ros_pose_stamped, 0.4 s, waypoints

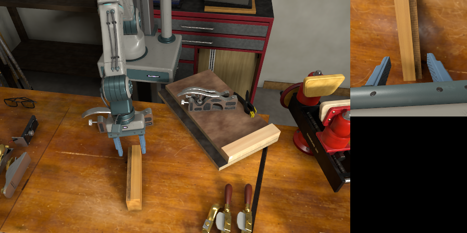R 658 169 111, 21 14 -97, 22 -97 -9, 64. Camera 1214 401 876, -68 -11 -72, -16 99 -1
pose: {position: {x: 0.6578, y: 0.1691, z: 0.1114}, orientation: {x: -0.986, y: -0.103, z: -0.114, w: 0.057}}
gripper: {position: 0.0636}

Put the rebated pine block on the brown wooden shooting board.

pose: {position: {x: 0.6531, y: 0.1713, z: 0.1128}, orientation: {x: -0.985, y: -0.111, z: -0.132, w: 0.014}}
